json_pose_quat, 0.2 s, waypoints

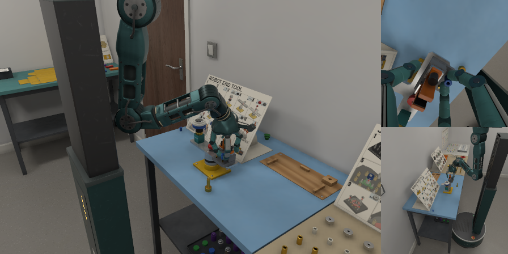R 307 -117 980, 1 -1 -100, -100 -5 -1, 40, tips 0 -56 152, 13 7 153, -13 7 153. Base. Camera -280 -812 1529, 48 76 -44, 84 -55 -2
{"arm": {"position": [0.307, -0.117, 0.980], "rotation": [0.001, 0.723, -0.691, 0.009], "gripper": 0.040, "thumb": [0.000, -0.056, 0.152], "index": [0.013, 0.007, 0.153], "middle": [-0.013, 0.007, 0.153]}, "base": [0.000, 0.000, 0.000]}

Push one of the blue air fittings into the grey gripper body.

{"arm": {"position": [0.307, -0.117, 0.975], "gripper": 0.025, "index": [0.006, 0.003, 0.150], "middle": [-0.006, 0.003, 0.149]}}
